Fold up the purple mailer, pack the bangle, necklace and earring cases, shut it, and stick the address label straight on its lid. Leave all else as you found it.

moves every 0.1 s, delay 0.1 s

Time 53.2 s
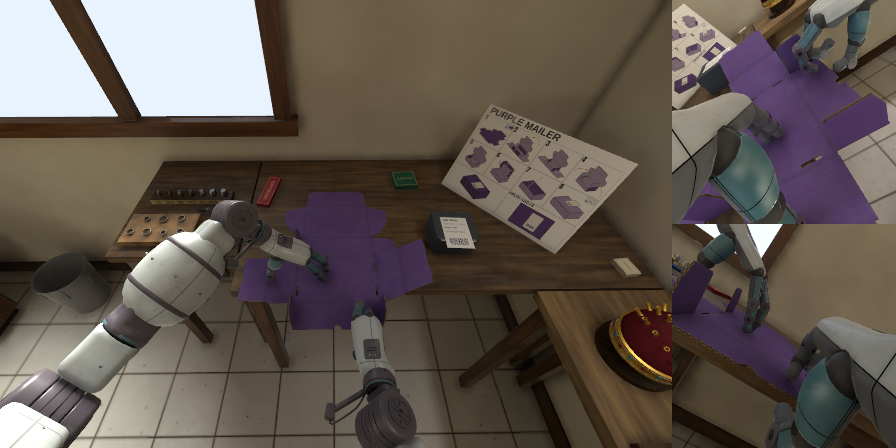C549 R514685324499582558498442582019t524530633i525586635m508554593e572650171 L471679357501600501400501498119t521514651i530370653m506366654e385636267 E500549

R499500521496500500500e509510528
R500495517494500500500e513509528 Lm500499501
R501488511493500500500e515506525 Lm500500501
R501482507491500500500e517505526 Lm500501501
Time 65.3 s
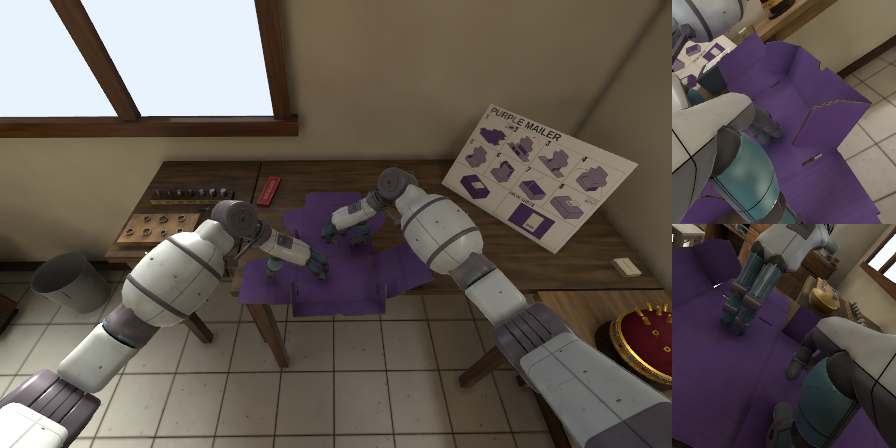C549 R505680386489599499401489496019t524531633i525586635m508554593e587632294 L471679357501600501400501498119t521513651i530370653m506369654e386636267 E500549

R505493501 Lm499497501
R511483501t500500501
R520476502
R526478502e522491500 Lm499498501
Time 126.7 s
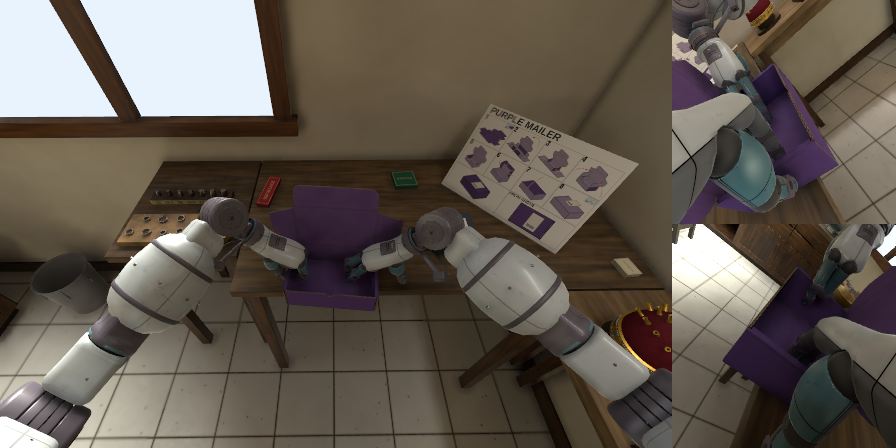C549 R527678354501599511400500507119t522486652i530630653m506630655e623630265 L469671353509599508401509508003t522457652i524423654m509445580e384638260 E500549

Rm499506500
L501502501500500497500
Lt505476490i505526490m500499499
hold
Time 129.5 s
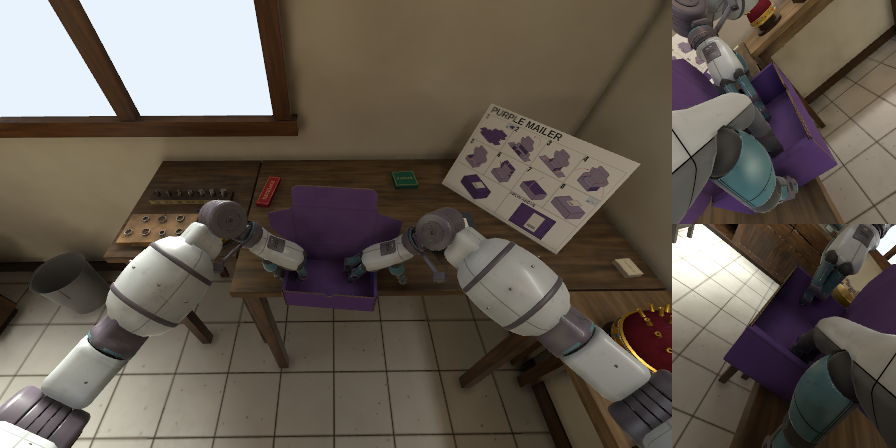C549 R527678354501599511400500507119t522486652i530630653m506633654e623629264 L469672353497600509400496507005t522460653i524425653m509445579e384636264 E500549

L505498499501499518500
Rm499501501 L502499500500500510500
Rm499500501 L498501500499500499500t503468488i504522492
Rm499499501 L495502500499501489500
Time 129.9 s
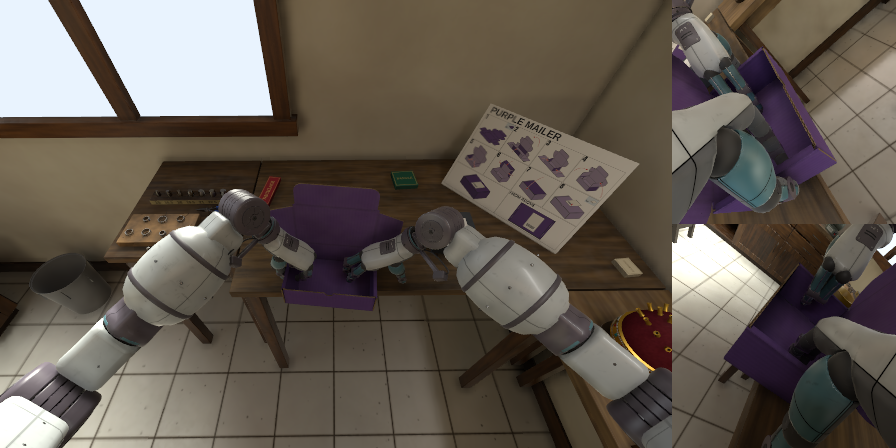C549 R527678354501599511400500507119t522486652i530630653m506634654e622629265 L469671353483598510402483506006t522461654i524426653m509444579e385635269 E500549

Rm499498502 L493502500499502482500
L493501501498502479500e496507477
Rm499498502 L495501501498502481500
Rm499498501 L498501500499501485500
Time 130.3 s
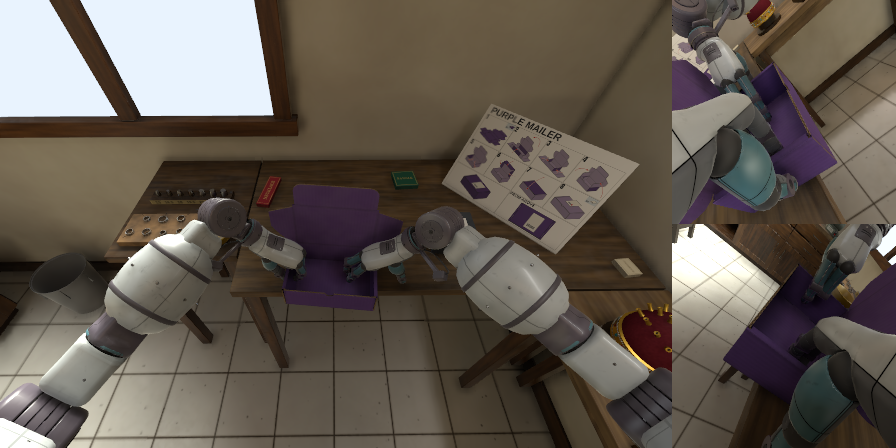C549 R527678355501599511400500507119t522486652i530630653m506632655e623629265 L468672353510599508401509509002t522457653i525427653m509443579e383637261 E500549

Rm498498501 L499501500499501491500
Rm498497501
L501500500499500498500
Rm499497501 L501500500
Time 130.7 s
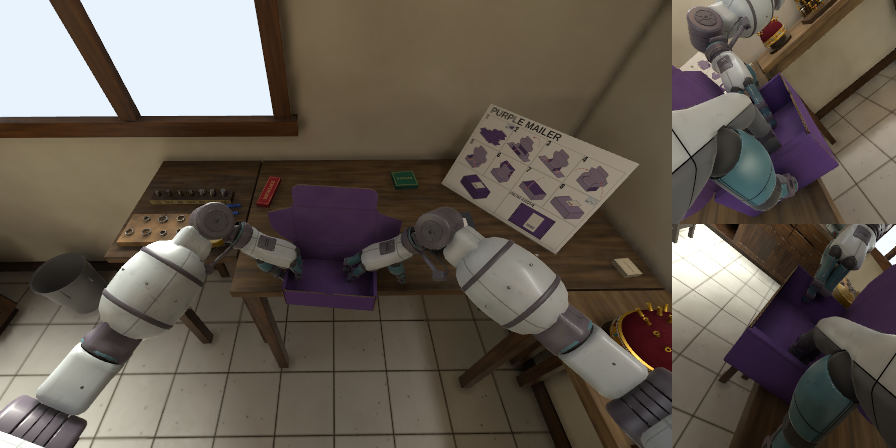C549 R527678355501599511400500507119t522486652i530630653m506632654e622630265 L468672353518598508402517509002t522458653i525428653m509443579e383638258 E500549

Rm499497501
Rm499496501
Lt502475490i503518493
L502501500500500501500t501480492i502513495
Rm499495502 L503502500500500503500t500483494i501510497
L503506500t500485495i501508498m500501500
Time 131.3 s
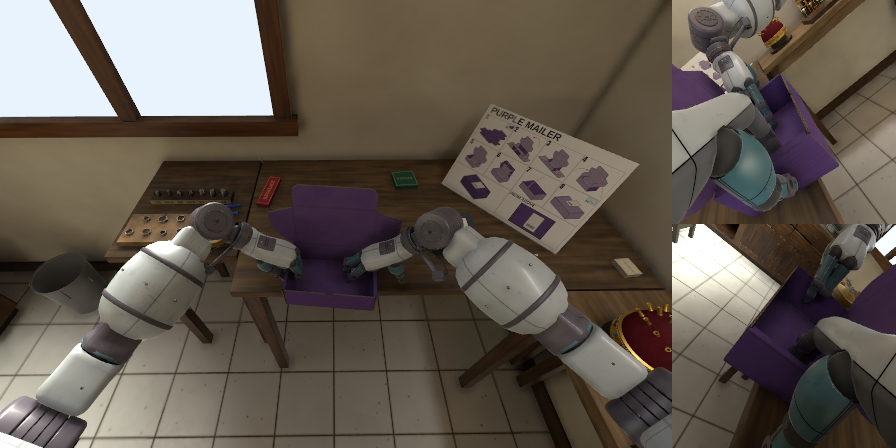C549 R527678355501599510400500507119t522486652i530630653m506632654e622630265 L468672353517598508402517509002t522458653i525428653m509443579e383638258 E500549

L502509500t500486496i501506498
L501513499t500487496i501505498
L501517499t500488496
L501518500499500501500t500489497
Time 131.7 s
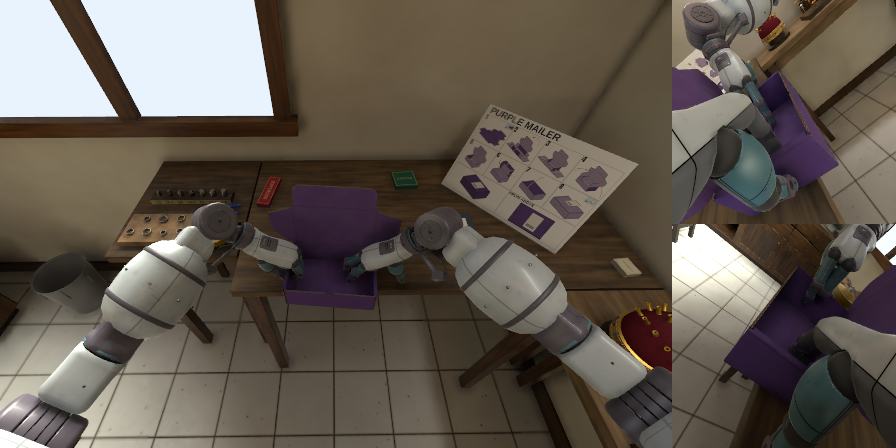C548 R527678355501599511400501507119t522486652i530630653m505631654e622630266 L469673354515598509401515509003t522458653i525428653m509443577e383638260 E500549

Rm501495501 L501518500t500490497
hold
L500518499i500504499
Rm502494502
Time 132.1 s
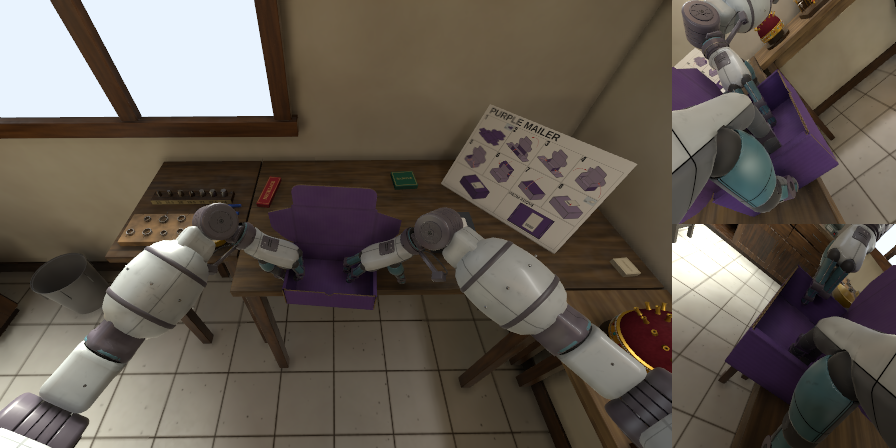C548 R526679355501599511400500508119t522486652i530630653m504631654e622630266 L469673354515599509401514509003t522459653i525428653m509443576e383638260 E500549

hold
Rm503494502 L500518500t500490497
hold
Rm503493502
Rm503493503
L499513499499500501500t501482495i502510497m500501504
Rm503492503 L499504499499500502500t502473490i503520492
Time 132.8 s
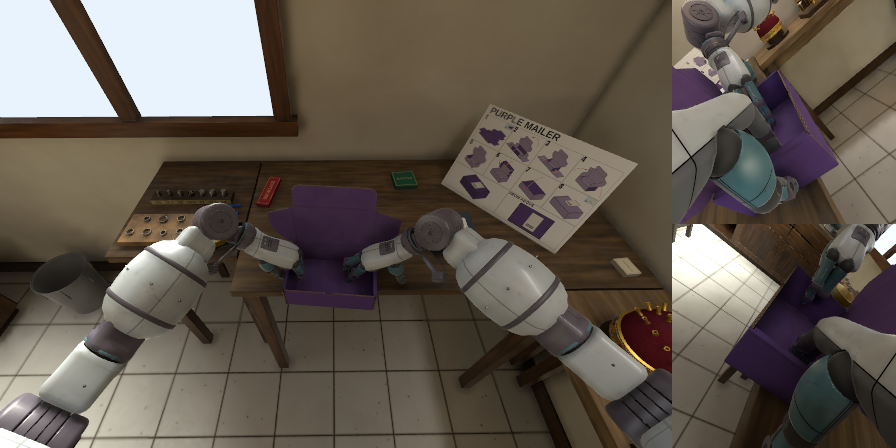C548 R526678355501599511400500508119t522486652i530630653m505631654e622630265 L469673354514599509401513509003t522459652i524428653m509443576e383638260 E500549

L500499500499499507500t503472490
L503497500500498514500t502472490i504522491m500501502
L505497499501498520500i504523491
L506497499502498523500
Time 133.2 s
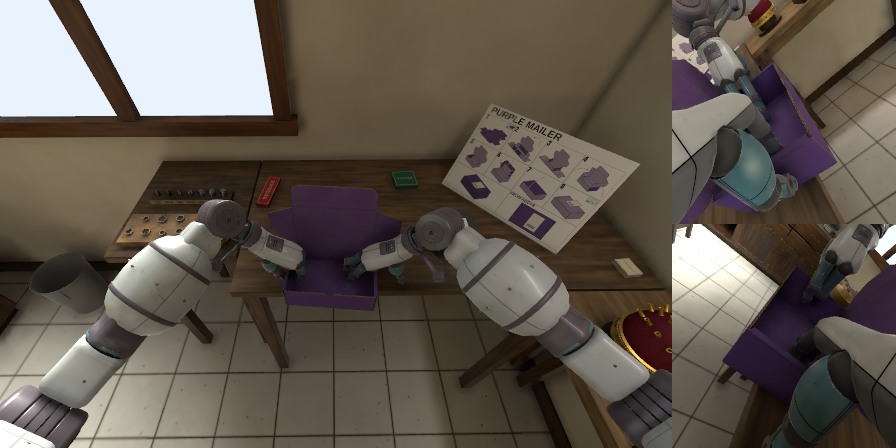C549 R527678354501599511400500508119t522486652i530630653m507630655e623630264 L469672353497600509400496507000t522457653i525429653m509444578e383636264 E500549

L505498500501499519500t502473489
Lt502472489i504520492
R502510499498500495500m500493501 L499500501500500498500
L496501500499501488500
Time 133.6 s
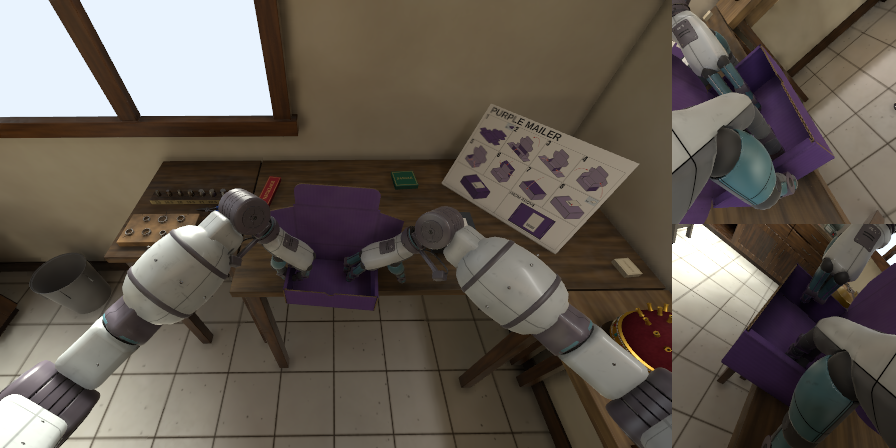C549 R526678355501599511400500508119t522486652i530630653m507630655e622630265 L469672353481598510402480506000t523455653i526432652m509444578e385634270 E500549

Rm499494501 L494501500498502481500i501520491
L493501500498502478500e495508476
L494502500498502480500
L496501500498501484500
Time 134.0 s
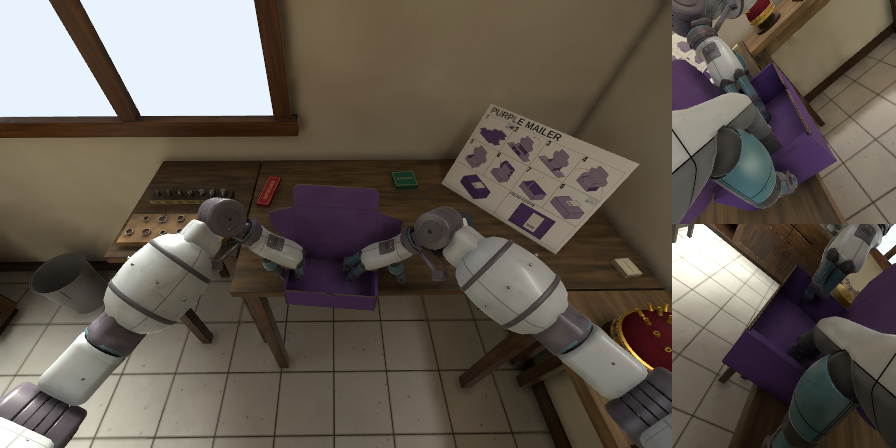C549 R526678354501599510400501507119t522486652i530630653m506630654e622630265 L468672353509599508401508508000t523454653i525431653m509443578e382637260 E500549

L498499501499501490500
Rm499493502
hold
hold
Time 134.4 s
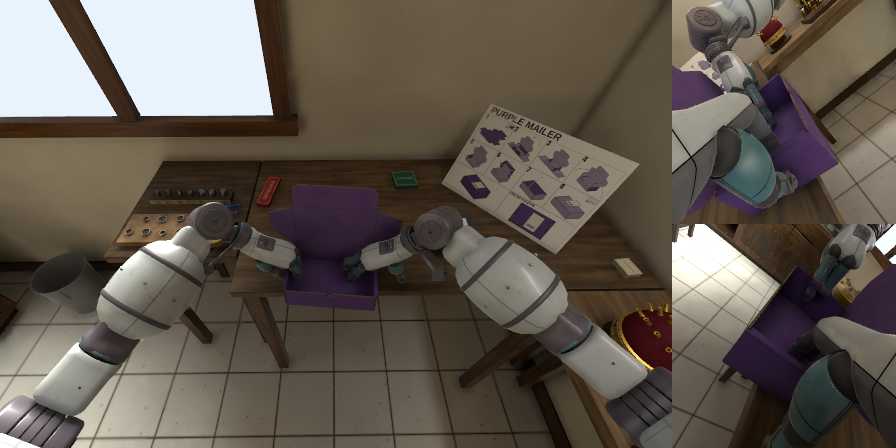C549 R526678355502599510400501507119t522486652i530630653m506631654e622630265 L468672353517598508402516509000t523455653i525431653m509443578e382637258 E500549

hold
L501501500499500501500t502478491i503517493
L501502500500499502500t501481493i502513495
L501506500500499502500t501484494i502511496
L501510499t501486495i502509496
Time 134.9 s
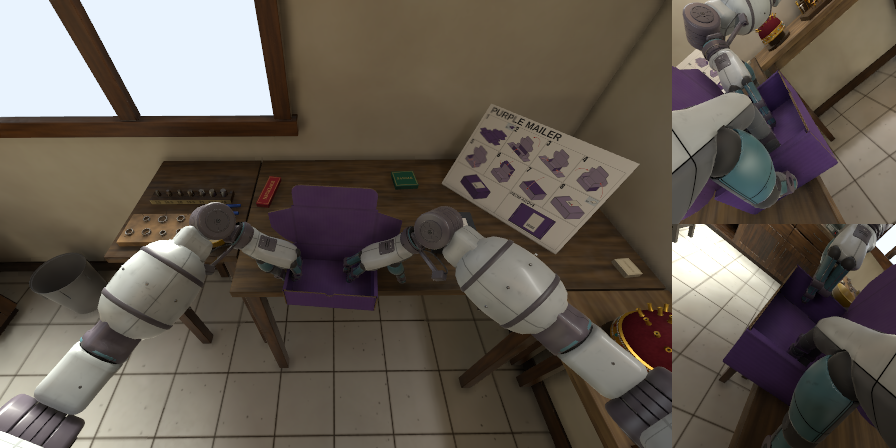C549 R527678355502599510400501507119t522486652i530630653m506630654e622630265 L468673353515599509401514509000t523455653i525430653m509443578e382637259 E500549

L501514500t500487496i501508497
L500517500t500488496i501507497
L500518499i501506498
L500518500t500489497
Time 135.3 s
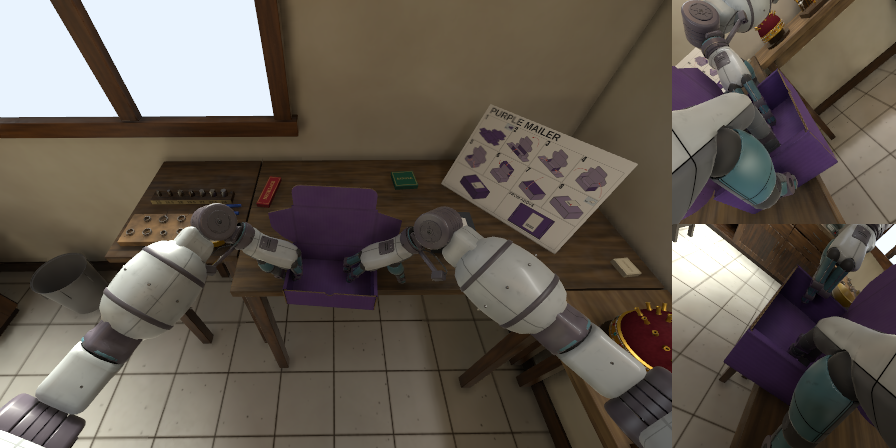C548 R526678355502599511400501508119t522486652i530630653m505631654e622630266 L468673354515599509401514509000t523455652i525430653m509443577e383637260 E500549

Li501506498
Lt500490497
Li500505498
Rm502493501
hold
Rm503493502
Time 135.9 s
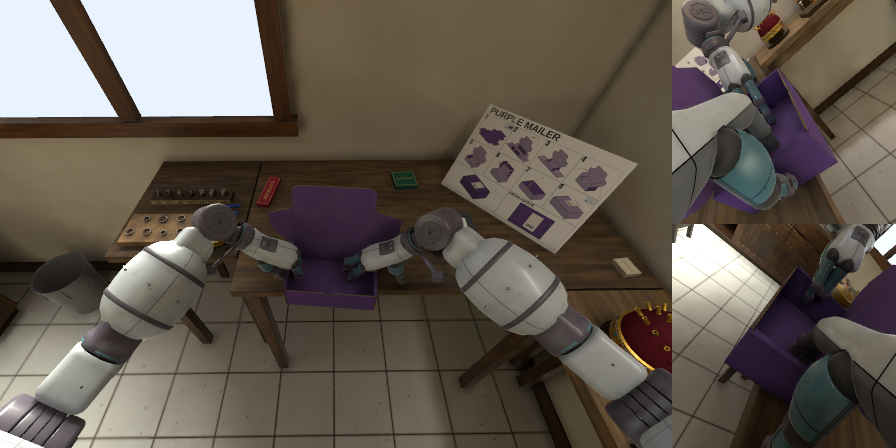C548 R526678355501599511400500508119t522486652i530630653m505631654e622630265 L468673354514599509401514509000t522456653i525431653m509443576e382637260 E500549

hold
hold
Rm503492502
Lt500490497
hold
hold
hold
Rm502491502
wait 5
Rm502491503
hold
hold
Rm502491502
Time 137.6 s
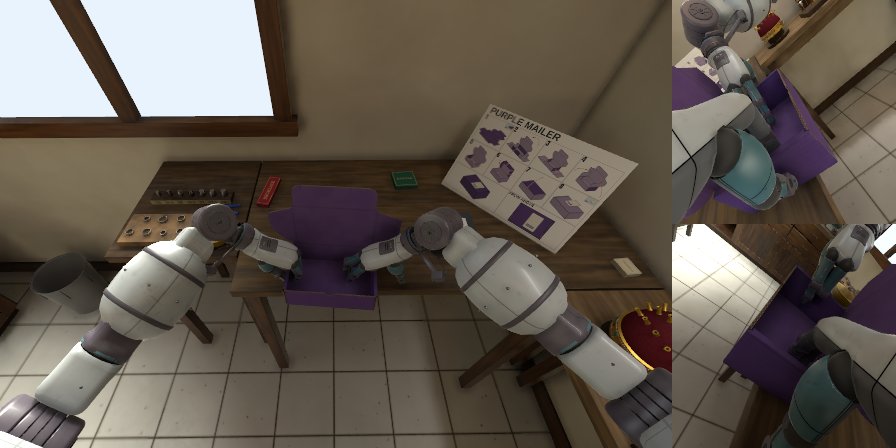C548 R526678355502599511400501508119t522486652i530630653m506630654e622630265 L468673354514599509401514509000t522456653i525431653m509443576e382637260 E500549

hold
hold
hold
hold
Rm502491501
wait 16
R496502502499500496500 L500513499
R491496504500500496500 L500509499
R495491508503500496500 L500505500
R503489512507500497500m500498500 L500502499
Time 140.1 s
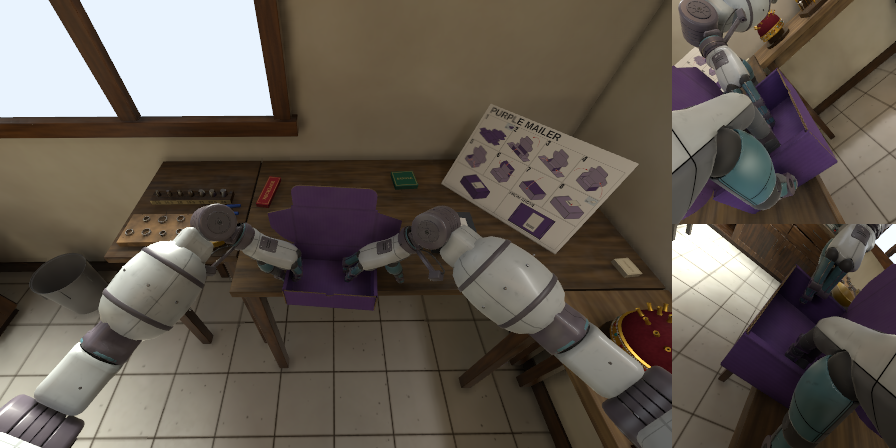C549 R525677355504599511400503508119t522486652i530630653m508623656e621630267 L468673353514599509401513509000t522456653i525430653m509443577e382637259 E500549

R508492514509500498500m498506499 L500501499
R508498513508499499500m498508499 L500502500
R505502512505499499500 L500502503
R502503512 L500503506
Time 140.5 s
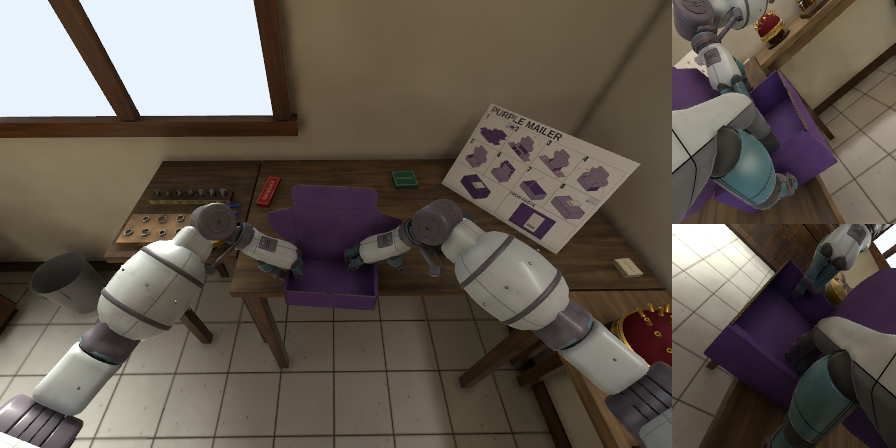C549 R527673360506597521400504508119t522486652i530630653m506627655e622628266 L468672353514599508401514509000t522455652i525430653m509444578e382637259 E500549

R499504516500499500500 L500503512499499500500
R499504521500498500500 L500503518
R499504527500498500500 L500503523499498500500
R499503532500498500500 L500503526500498500500
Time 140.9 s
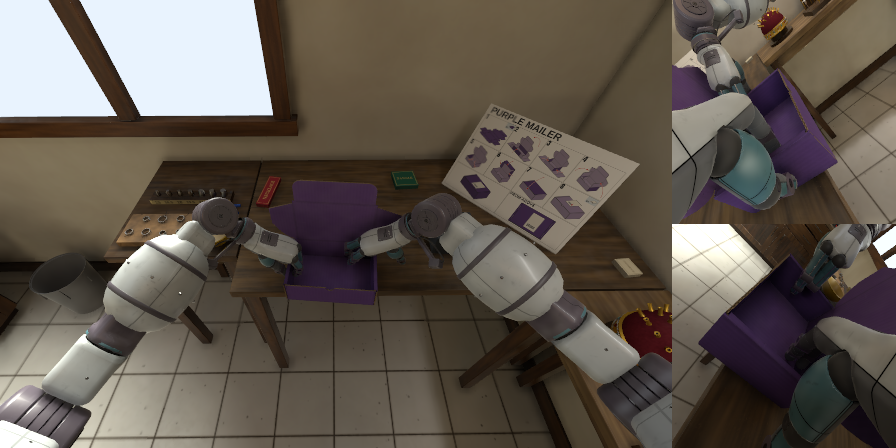C549 R527673367506597524400504507119t522486652i530630653m506630655e620628271 L468673358514599508401514508000t522455652i525430653m509444578e384637263 E500549

R499503534499498500500 L500503528500497499500
R498502535500498500500 L499503530500497500500
R498502535500497500500 L499503530500497500500
R498503533 L500502529500497500500
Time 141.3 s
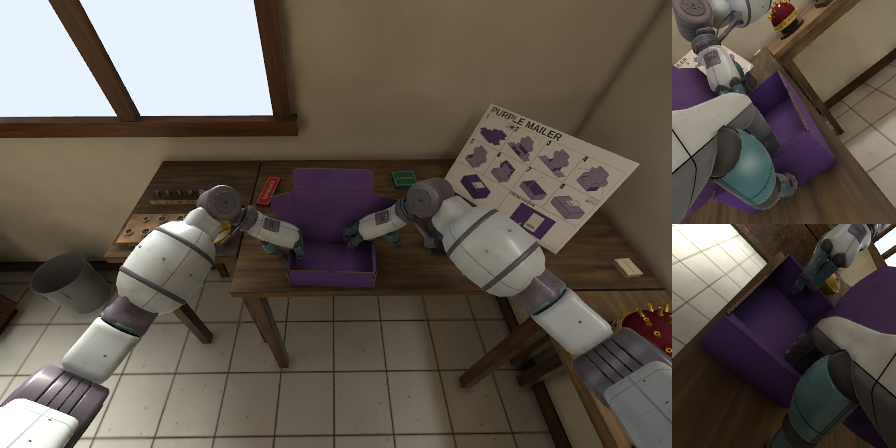C549 R527674383505597524400504503119t522486652i530630653m506630655e612626283 L468673371514599508401514504000t522455652i525430653m509444578e390635273 E500549

R499503529500498500500 L500503525
R499502524500498500500 L499503522500498500500
R499501518 L500502516
R499502512 L500502510
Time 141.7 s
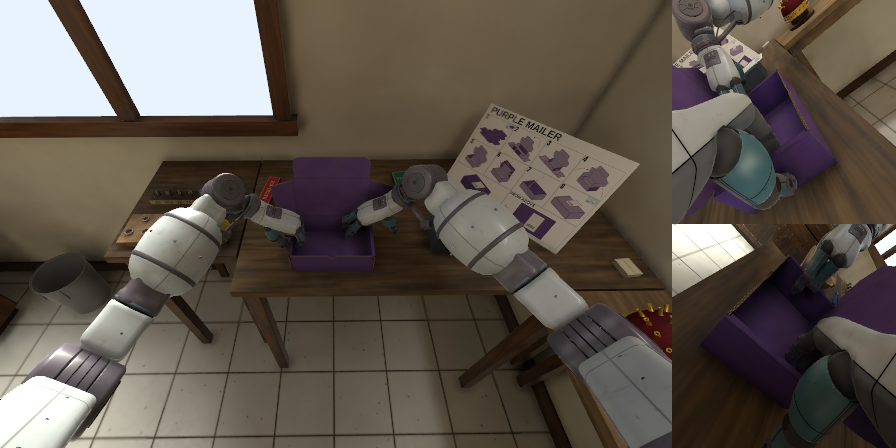C549 R526674394504597523400504500119t522486652i530630653m506630655e606624291 L468673381514599509401514501000t522455652i525430653m509444578e393634279 E500549

R500502506 L500502505500499500500
hold
hold
hold
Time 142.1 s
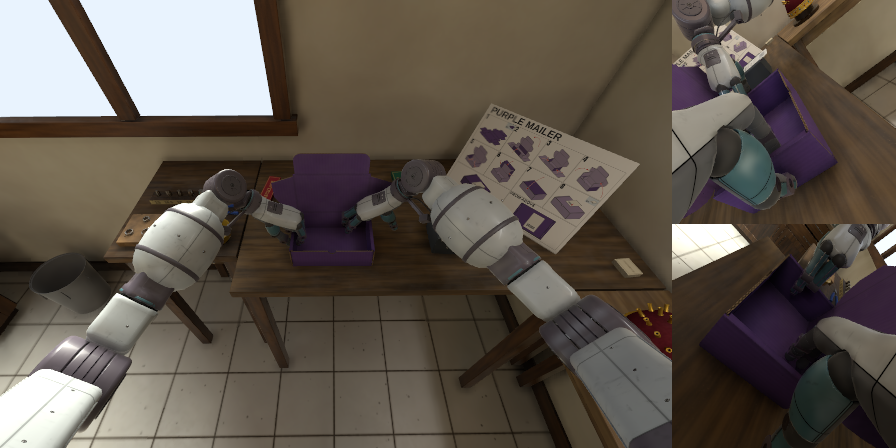C549 R526674397504597524400504500119t522486652i530630653m506630655e605623292 L468673383514599509401514500000t522455652i525430653m509444578e394633280 E500549

hold
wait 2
R500494489 Lt500495499i500503499
R500485480498500500500 Lt500499500i500501500
R500470478492500500500 L500501499t500501500i500499500
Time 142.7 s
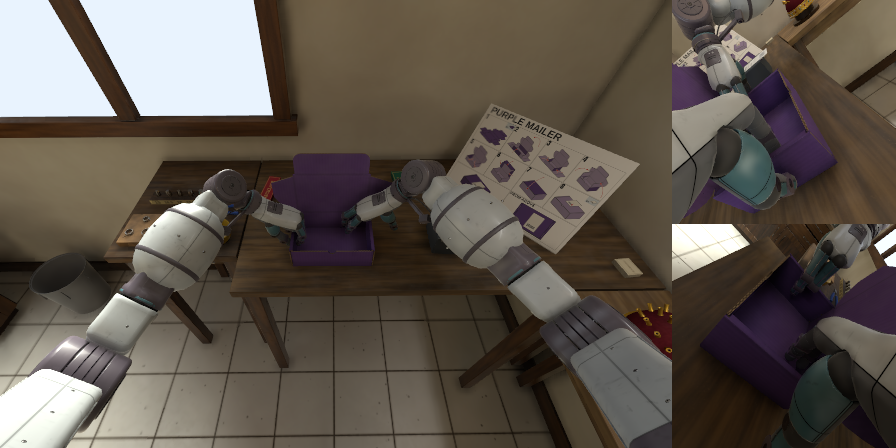C549 R526672394504597524400504500119t522486652i530630653m506630655e608624290 L468673383514599509401514500000t522456653i525430653m509444578e394634280 E500549

R500459484486500500500 L500499499
R500454490484500500500 L500495499500500504500t500501500i500499500
R501458491484500500500 L500491499499499509500t500501500i500499500
R505465490489500500500 L501481499499499509500t500504500i499495500
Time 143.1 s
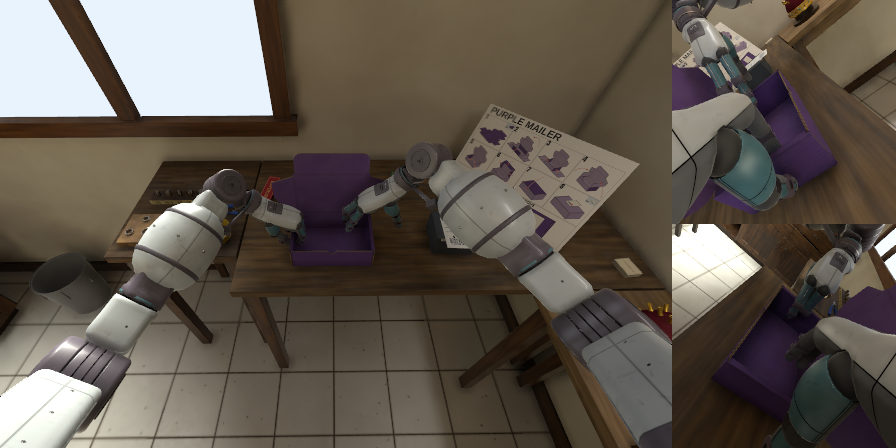C549 R526657387504600507400504499119t522486652i530630653m506630655e609617296 L468672382510599509401510500001t522458653i524428653m509444578e393632281 E500549

R508473491494500500500 L501472498500499506500t500510500i498489501m500499504
R507486494 L496462497500500504500t500512500i498487501m500501505
L491458495500500503500m500502510
L485461495500500502500m500501505
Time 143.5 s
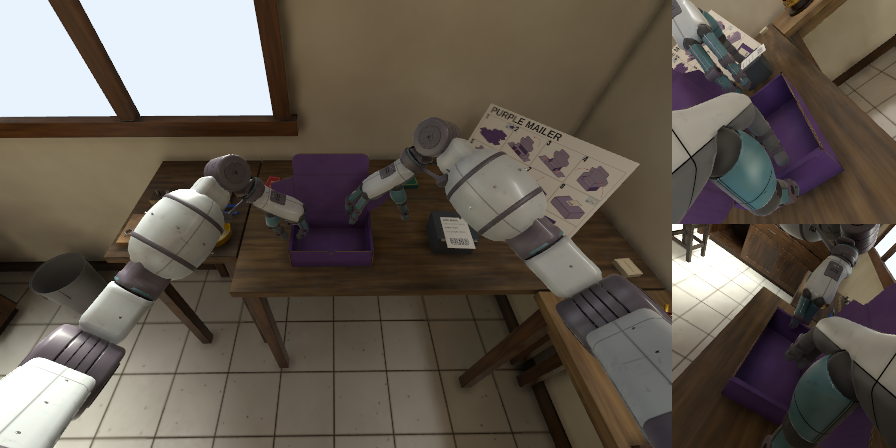C549 R528647384504600500400504499119t522486652i530630653m506630655e610615297 L466659382501600509400501499017t522467653i523417654m509444583e389627285 E500549

R499501500 L484472494i500498500
L489485496m500500503
L495494498m500500503
hold
